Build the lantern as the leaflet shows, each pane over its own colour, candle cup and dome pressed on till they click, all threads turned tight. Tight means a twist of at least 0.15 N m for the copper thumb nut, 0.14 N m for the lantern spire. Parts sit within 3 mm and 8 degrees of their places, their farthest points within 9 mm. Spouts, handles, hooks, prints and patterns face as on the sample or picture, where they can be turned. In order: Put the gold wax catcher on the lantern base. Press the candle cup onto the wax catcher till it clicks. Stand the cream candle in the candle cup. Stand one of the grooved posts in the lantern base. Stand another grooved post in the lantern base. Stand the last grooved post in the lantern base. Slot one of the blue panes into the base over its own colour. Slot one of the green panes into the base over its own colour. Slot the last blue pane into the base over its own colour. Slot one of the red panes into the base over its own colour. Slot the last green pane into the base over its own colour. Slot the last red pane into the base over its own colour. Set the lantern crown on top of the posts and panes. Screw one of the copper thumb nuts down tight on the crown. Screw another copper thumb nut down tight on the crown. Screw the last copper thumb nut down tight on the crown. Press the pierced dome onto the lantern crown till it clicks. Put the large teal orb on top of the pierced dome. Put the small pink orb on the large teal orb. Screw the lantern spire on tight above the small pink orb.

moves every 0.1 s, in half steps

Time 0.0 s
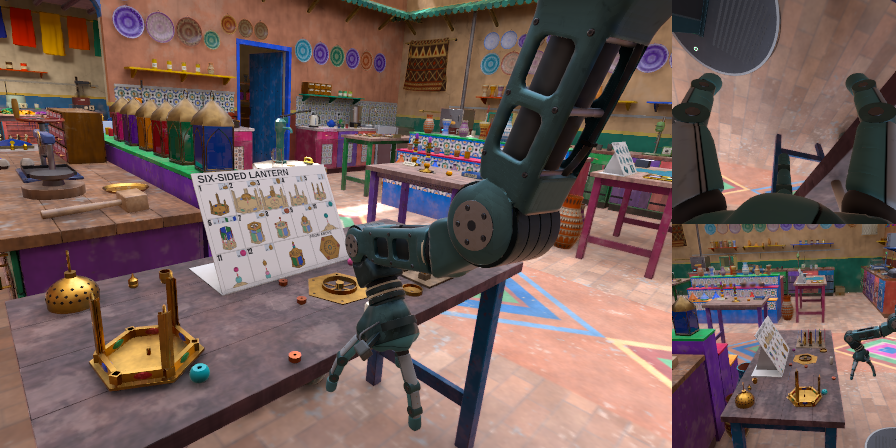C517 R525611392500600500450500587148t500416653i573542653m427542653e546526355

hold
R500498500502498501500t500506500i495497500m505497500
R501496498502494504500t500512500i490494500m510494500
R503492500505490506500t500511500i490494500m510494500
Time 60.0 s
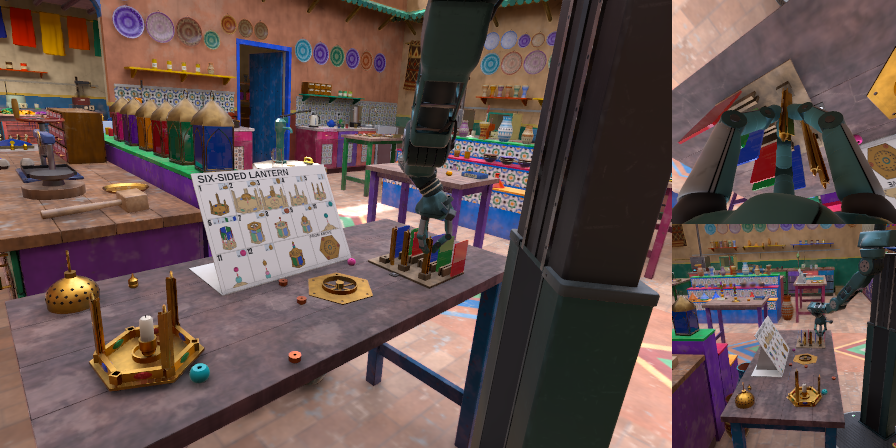C517 R569590511500600500405500530006t500489651i510506653m490506651e545515453

Rt500523486m527485479
Ri469482475
Rt500522486
Rm526486480
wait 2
R502498502
hold
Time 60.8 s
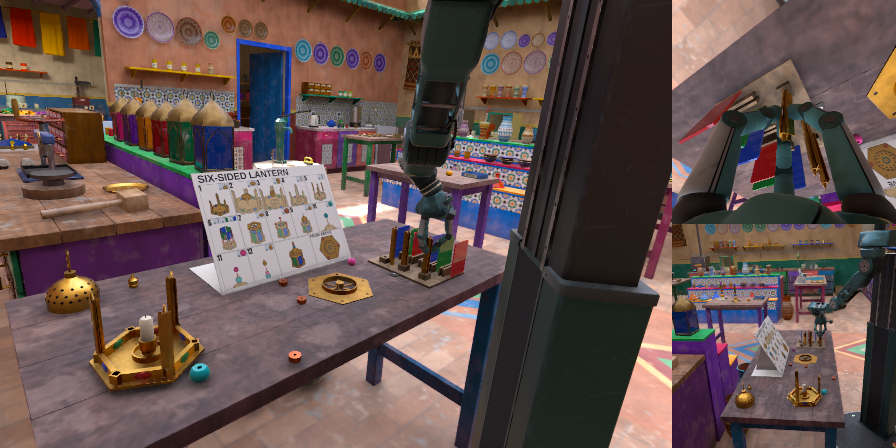C517 R569590511500600500405500530005t500490651i510506652m491505651e545514453

hold
hold
R500486500
R500474500i469481474m526486480
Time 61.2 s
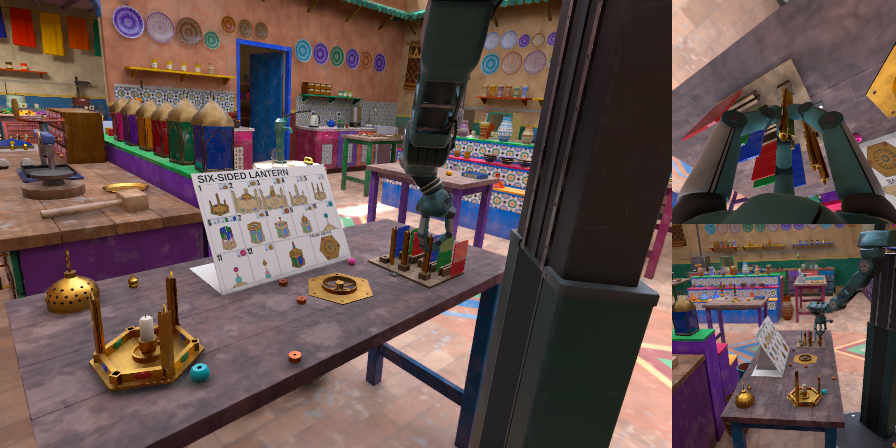C517 R569588512500600500405500530005t500490651i510506652m491505651e545515453

R496460496500504500500t501522486i469481474m526487480
R492454492502510500500t501522486i469481474m526487480
R477468481512514501500i469481474m526487481
R465484470524518503500t501522487i469481474m526487481
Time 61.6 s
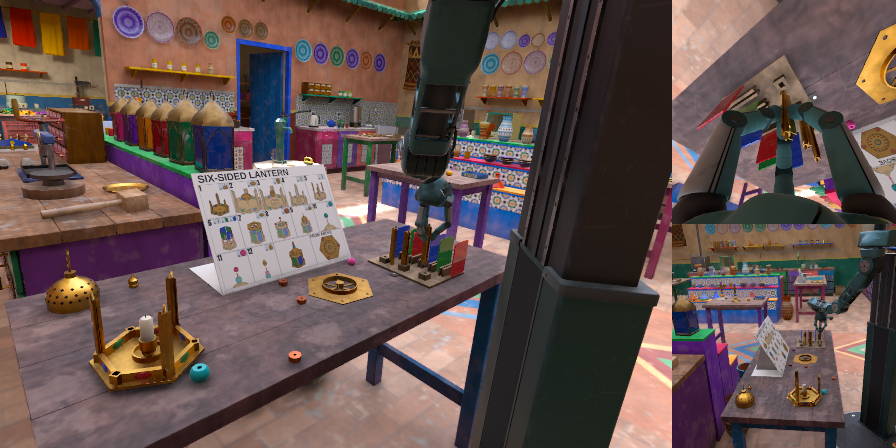C517 R566581509500600507407497537005t500490651i510506652m491505651e544519448

R454492460530520505500t501522487i469481474m526487481
R450492458530522505500t501522487i469481474m526487481
R450492458530522507500t501522486i469481473m526487481
R450494460530520507500t501522486i469481473m526488481
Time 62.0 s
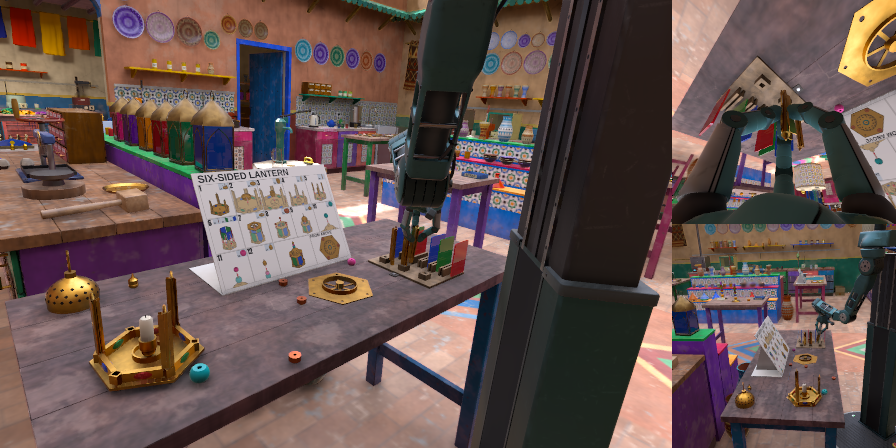C517 R555579501499596529415484549005t500490651i510506652m491505651e540530430

R450494460532520505500t501522486i469481473m526488481
R450494460532520505500t501522486i469481473m526488481
R448492458528520509500t501522486i469481473m526488481
R446492456527520511500t501522486i469480473m526488481
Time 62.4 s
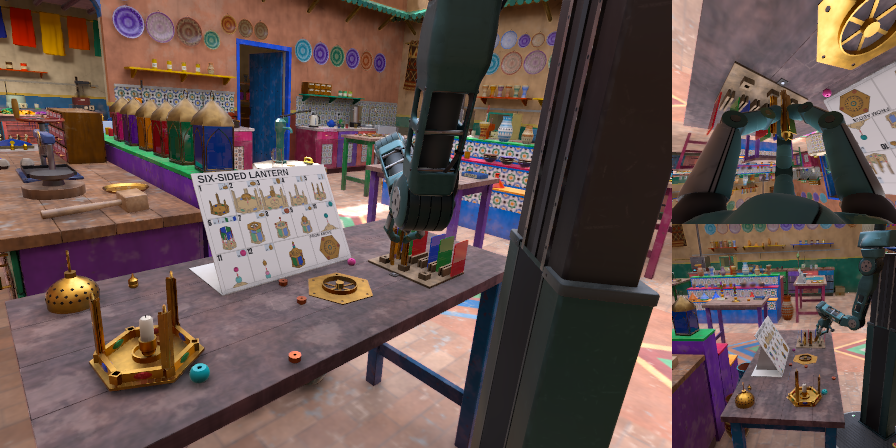C517 R544577493501587550424468556005t500490651i510506652m491505651e537536412

R444492454519520519500t501522486i469480473m526488481
R442492453513518527500t501521486i469480473m526488481
R440492453512518534500t501521487i469480473m526488482
R438492451512516534500t501521487i469480473m526489482
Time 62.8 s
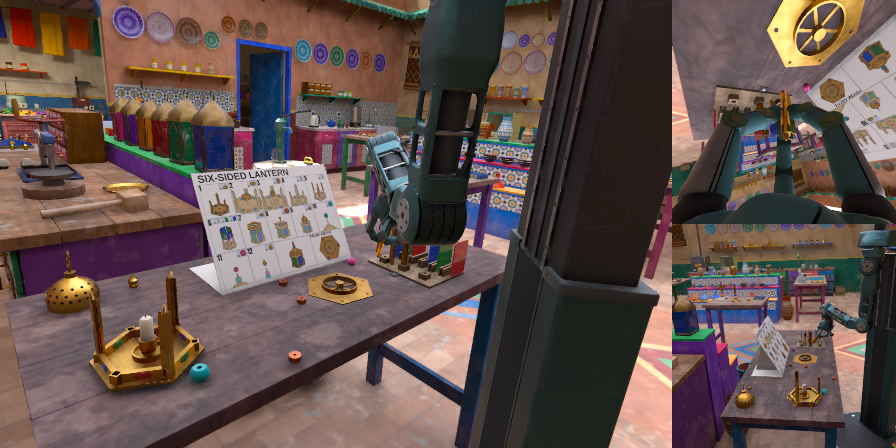C517 R531575483492580559440449562005t500490651i510506652m491505651e538537399

R438490451512516534500t501521487i469480473m526489482
R436490451510516534500t501521487i469480473m526489482
R438492451506516534500t501521487i469480473m526489482
R440492453499516532500t501521486i469480472m526489482
